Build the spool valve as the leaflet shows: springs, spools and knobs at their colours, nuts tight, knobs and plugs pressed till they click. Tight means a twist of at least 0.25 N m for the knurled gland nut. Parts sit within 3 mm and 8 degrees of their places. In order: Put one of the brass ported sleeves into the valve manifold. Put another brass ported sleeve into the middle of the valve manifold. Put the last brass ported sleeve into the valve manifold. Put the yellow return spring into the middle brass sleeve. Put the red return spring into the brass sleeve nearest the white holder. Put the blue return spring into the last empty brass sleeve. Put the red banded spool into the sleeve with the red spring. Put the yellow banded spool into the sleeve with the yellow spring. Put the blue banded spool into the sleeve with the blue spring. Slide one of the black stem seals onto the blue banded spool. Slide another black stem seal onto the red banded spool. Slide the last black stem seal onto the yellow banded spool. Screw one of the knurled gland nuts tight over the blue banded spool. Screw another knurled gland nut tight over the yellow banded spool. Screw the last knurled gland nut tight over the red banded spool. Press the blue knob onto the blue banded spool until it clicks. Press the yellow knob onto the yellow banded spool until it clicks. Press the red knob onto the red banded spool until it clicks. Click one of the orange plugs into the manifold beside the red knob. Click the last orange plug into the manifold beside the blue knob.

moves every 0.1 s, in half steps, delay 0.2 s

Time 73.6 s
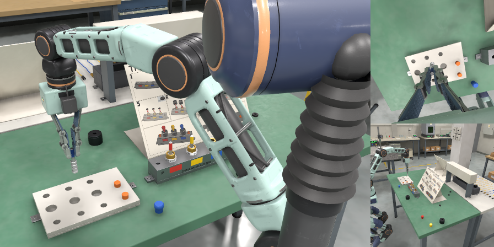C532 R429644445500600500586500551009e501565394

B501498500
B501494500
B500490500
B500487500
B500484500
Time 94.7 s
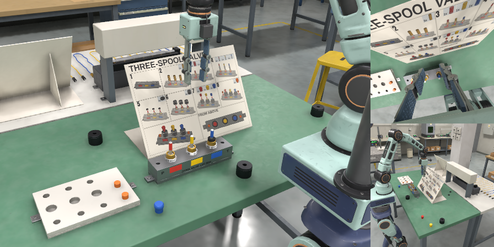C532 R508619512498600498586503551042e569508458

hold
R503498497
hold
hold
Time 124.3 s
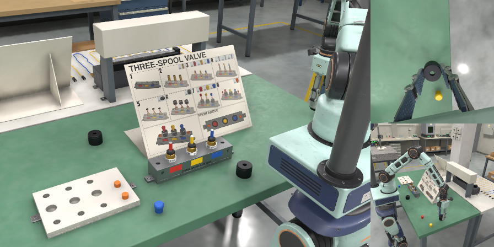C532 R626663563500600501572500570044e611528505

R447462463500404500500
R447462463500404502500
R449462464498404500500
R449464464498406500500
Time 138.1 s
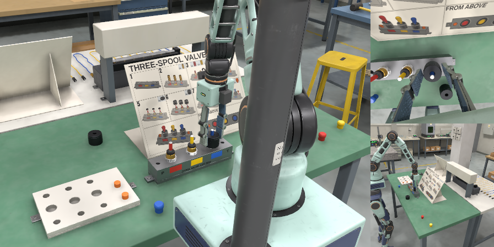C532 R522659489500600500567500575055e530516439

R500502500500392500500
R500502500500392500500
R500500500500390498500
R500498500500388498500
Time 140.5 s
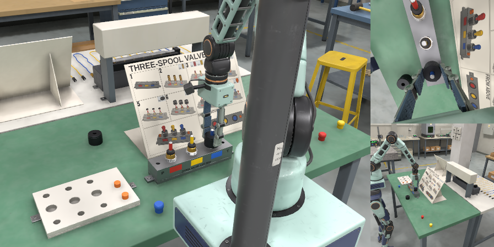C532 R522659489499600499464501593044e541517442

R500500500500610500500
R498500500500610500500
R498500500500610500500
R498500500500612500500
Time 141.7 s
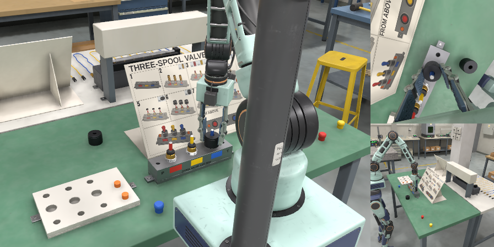C532 R523659489501600501589500454044e519517438

R498500500500610502500
R498500500500610502500
R498500500500612502500
R498500500500610500500
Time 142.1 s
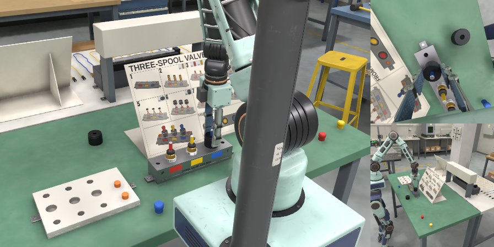C532 R523659489501600500526500403044e510519436

R498500500500610500500
R498500500500612500500
R498500500500610500500
R498500500500610500500
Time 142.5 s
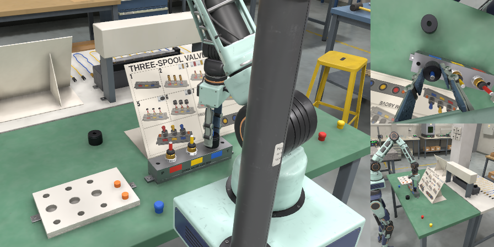C532 R523659489501600500446500416044e501522435

R498500500500610502500
R498500500500602502500
R498500500500564502500
R498500500500524500500
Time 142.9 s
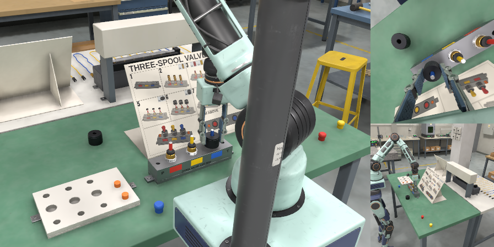C532 R523659489500600500401500484044e492527434

hold
hold
R498500500500498500511
hold
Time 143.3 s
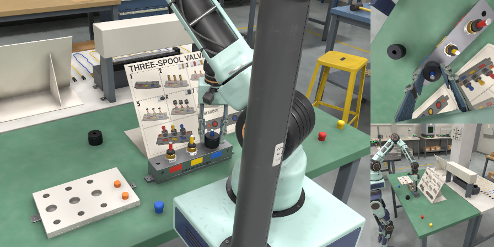C532 R523659489501600500400501503044e489529433

hold
R502502498
R502502498498492500500
R500500498500454500500
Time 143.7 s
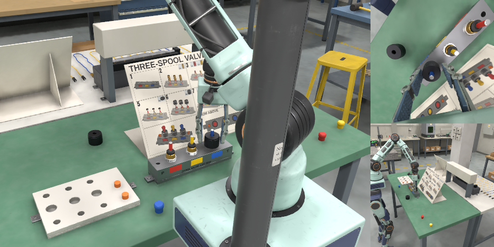C532 R522659489501600500400501503055e489529433

R500500500500412500500
R502500500500392500500
R502500500500388500500
R500498500500390500500
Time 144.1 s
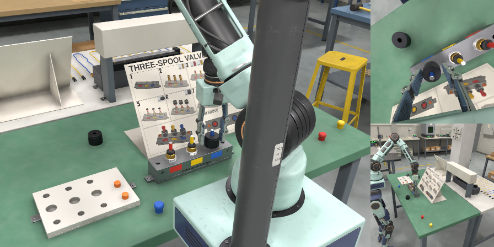C532 R522659489501600500409500459055e493527434

R500498500500390500500
R500500500502390500500
R500500500502390500500
R500498500500390498500
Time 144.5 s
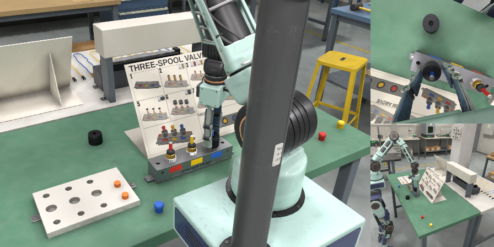C532 R522659489501600500469500405055e502522435

R500498502500388498500
R500500502500390500500
R500500500500390500500
R500500500500388500500
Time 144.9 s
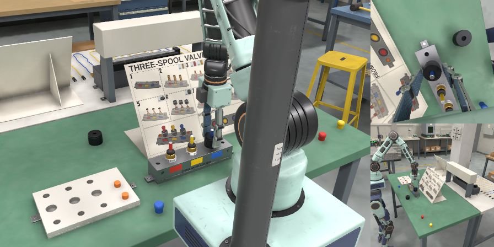C532 R522659489501600501550500413055e511518436

R500500500500388500500
R502500500500390500500
R500500500500390500500
R500500500500390500500
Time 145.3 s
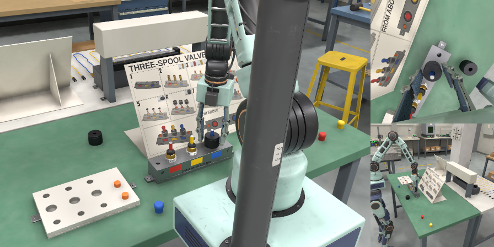C532 R522659489500600501598500479055e520517438

R500500500500390498500
R500500500500390498500
R500500498500390500500
R500500500500390500500e532500505
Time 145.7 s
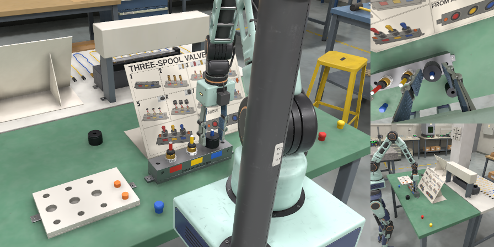C532 R522659489500600500581500559055e528516439

R500500500500390500500
R498500500500388500500
R502500498500392500500
R502500500500390498500
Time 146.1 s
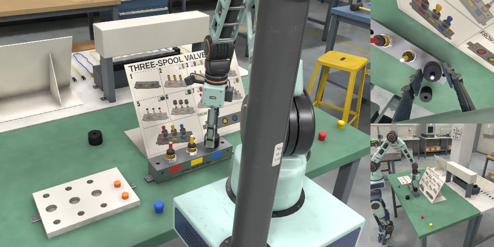C532 R522659489499600500511500599055e535516441

R500500500500388498500
R498500500500390500500
R500500500500390500500
R500500500500390500500
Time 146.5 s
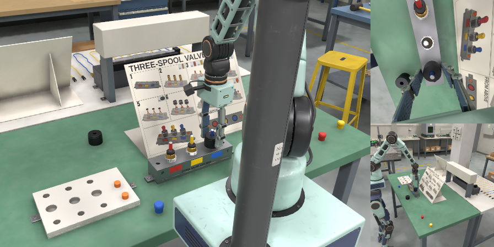C532 R522659489500600500433500574055e543517442

R500500500500398500500
R502502500500438500500
R500502500500478500500
hold
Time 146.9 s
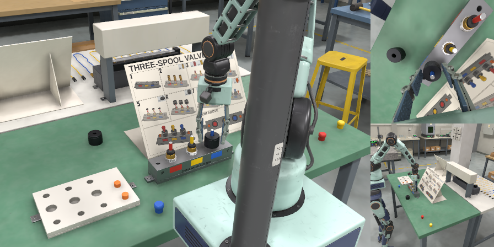C532 R522659489500600500400500506055e551519443

R500500500500502500460
R500500500500502500460
R500500500500500500460
R500500500500500500460
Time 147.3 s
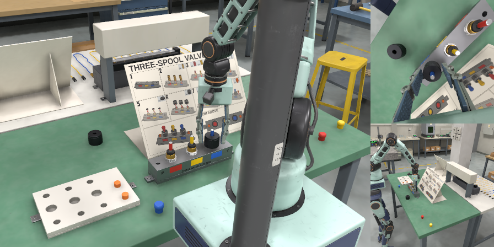C532 R522659489500600500400500503053e552520444

R500500500500500500490
R500500500500502500490
R500500500500508500490
R500500500500546500500
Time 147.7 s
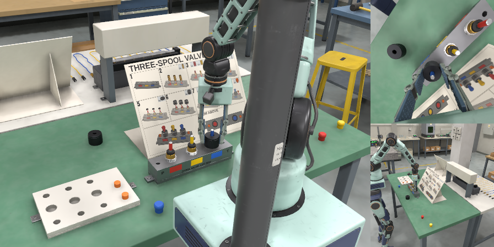C532 R522659489500600500400500503044e552520444

R500500500500588500500
R500500500500606502500
R500500500500612502500
R500500500500610500500
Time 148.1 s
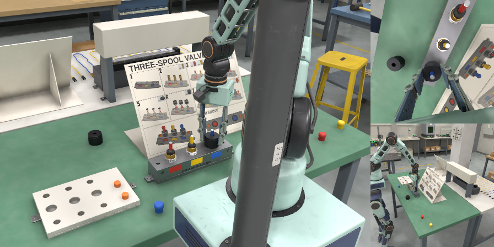C532 R522659489500600499416500555044e547518443

R500498500500610500500
R500498500500610500500
R498498500500610500500
R498498500500610500500
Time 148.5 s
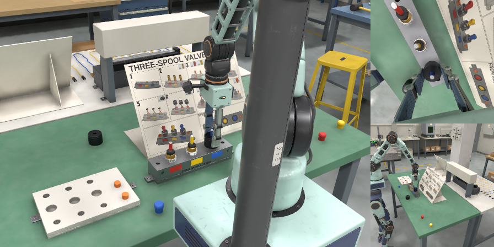C532 R522659489499600499475501597044e541517442

R498498500500610500500
R498498500500610500500
R498498500500612500500
R498498500500610502500e457500492
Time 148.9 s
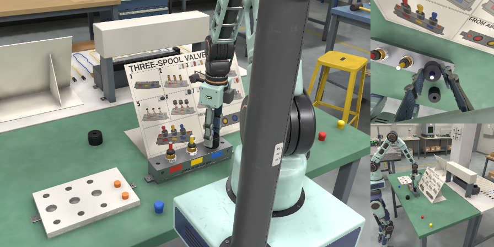C532 R522659489499600500555501584044e534516441

R498498500500612502500
R498498500500608500500
R498498500500610500500
R498498500500610502500
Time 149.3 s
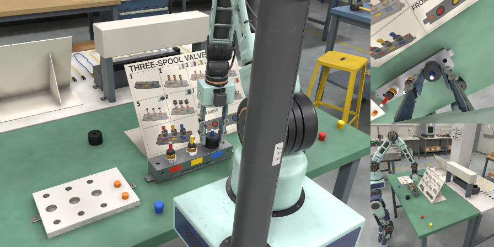C532 R523659489500600500599500515044e524516439

R498500500500610502500
R498500500500610502500
R498500500500612502500
R498500500500612502500
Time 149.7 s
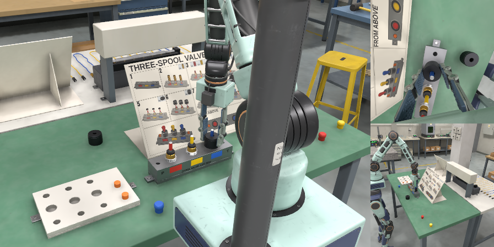C532 R523659489500600501578500437044e516517438

R498500500500610502500
R498500500500608500500
R498500500500610500500
R498500500500610500500
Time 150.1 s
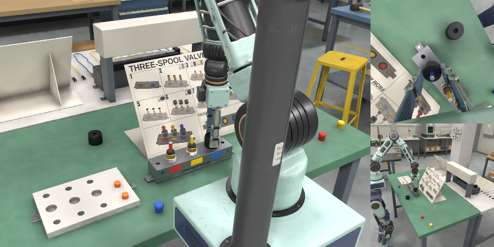C532 R523660489500600500505500400044e507520436

R498500500500612502500
R498500500500612502500
R498500500500610500500
R498500498498610500500
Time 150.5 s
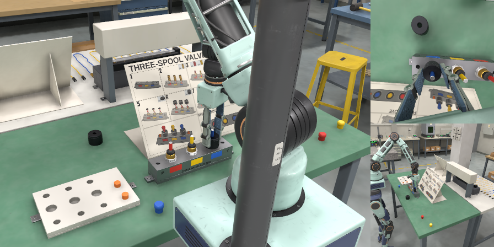C532 R523660489500600500429500430044e498524435

R498500498498602502500
R498500498500564502500
hold
hold
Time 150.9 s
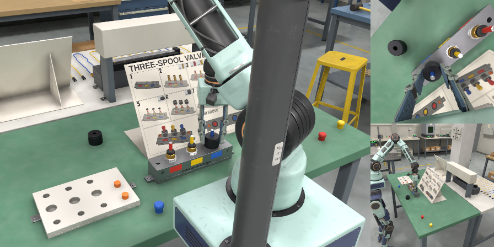C532 R523660489501600500400501499044e490529434

hold
R498500500498498500511
hold
R500500498
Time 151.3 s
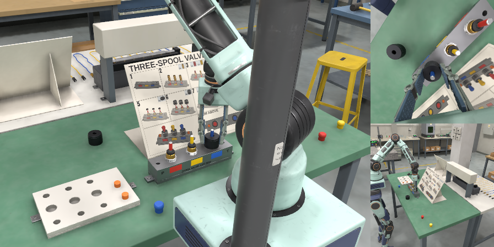C532 R523660489501600500400501503044e489530433

R503500497500500502500
R502500498500476502500
R500502498500430500500
R500502500500398498500
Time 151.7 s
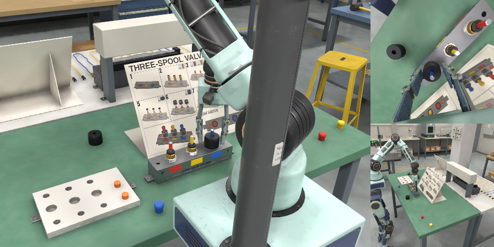C532 R522659489500600500400500501055e489530433

R500500500500388498500
R502498500500388500500
R502498500500390500500
R500500500502390500500
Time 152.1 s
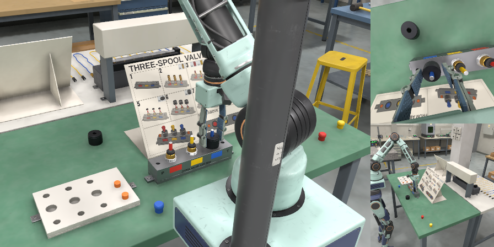C532 R522660489501600500433500425055e498524435

R500500500500390500500
R500500500500388500500
R500498502500390500500
R500500500500392500500
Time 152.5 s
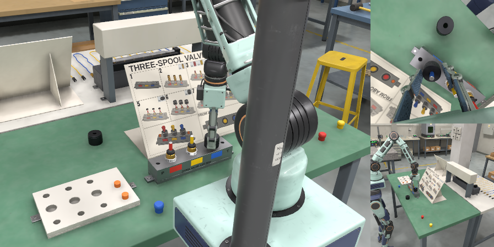C532 R523660489501600500501500400055e505521436

R500500500500390500500
R500500500500390500500
R500498500500390500500
R500498500502390500500
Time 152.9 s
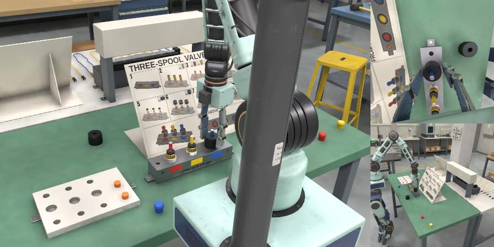C532 R522660489500600500574500433055e514518438

R500500500502390500500
R500500500500388498500
R500500500500390498500
R500500500500390500500
